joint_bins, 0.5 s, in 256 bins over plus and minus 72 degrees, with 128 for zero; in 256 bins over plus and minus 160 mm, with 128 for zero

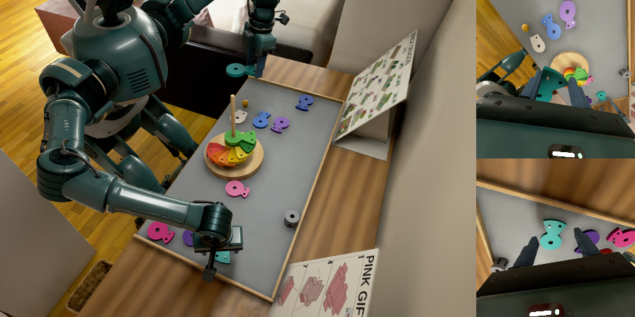R joints 107 46 -126 70 -62 74 76, 536 -348 810, -7 13 -99, -87 -48 0, 70. L joints 126 35 -104 98 -54 92 109, 416 126 1021, -7 -9 -99, 75 -66 0, 50. Torso joints 270. Base. Camera 714 -606 1564, -27 57 -78, 90 43 -1

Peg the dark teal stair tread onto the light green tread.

128 128 128 128 128 128 128 162 132 97 128 96 137 128 166 94 128 128 128 128
